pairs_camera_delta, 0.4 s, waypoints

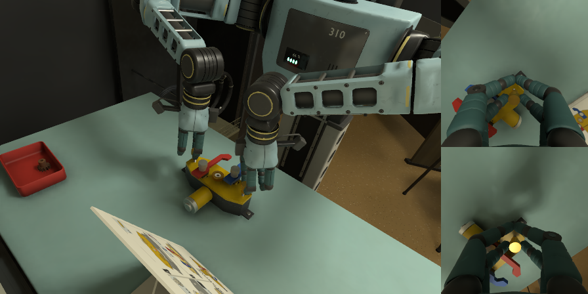R -80 7 680, -20 77 61, -10 -63 77, 0, tips 19 -8 129, 19 6 128, -19 17 131, -19 -15 131. L 75 82 614, -3 77 63, 10 63 -77, 0, tips 19 8 128, 19 -6 128, -19 -17 131, -19 15 131. Base. Camera 524, 12 -78 -62

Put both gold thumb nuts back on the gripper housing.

R: position x=+1 y=+2 z=+2 rotation rx=-0.2 ry=+0.0 rz=-0.1 thumb thumb_x=+0 thumb_y=+1 thumb_z=+0 index index_x=+0 index_y=-2 index_z=-1 middle middle_x=+0 middle_y=-13 middle_z=-4 ring ring_x=+0 ring_y=+12 ring_z=-4 | L: position x=-1 y=+2 z=+2 rotation rx=+0.0 ry=-0.1 rz=+0.2 thumb thumb_x=+0 thumb_y=-1 thumb_z=-1 index index_x=+0 index_y=+2 index_z=-1 middle middle_x=+0 middle_y=+10 middle_z=-4 ring ring_x=+0 ring_y=-11 ring_z=-5 | base forward=+0 left=+0 turn_left=+0.0
